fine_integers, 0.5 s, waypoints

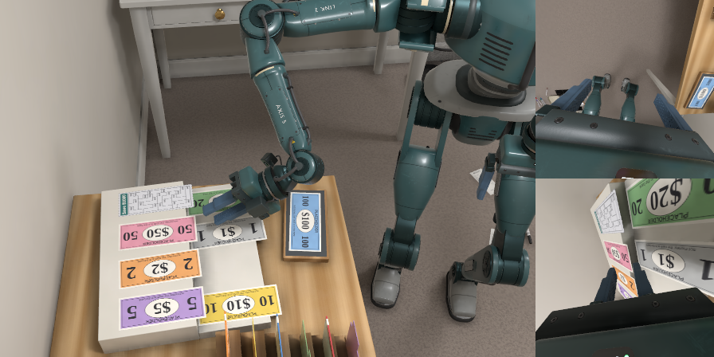R 447 -558 872, 30 -81 -50, -18 47 -86, 30. L 416 -17 1018, 0 0 -100, 0 -100 0, 110. Base. Camera 1140 -305 1809, -65 -13 -75, -20 98 0
44694,-55796,87236,-4643,25412,-14613,2958,41613,-1683,101765,31412,8,0,11000,0,0,0

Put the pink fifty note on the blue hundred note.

46386,-60086,84451,-4462,25486,-14657,2958,41623,-1678,101760,31411,9,-1,11000,-10,-15,-1
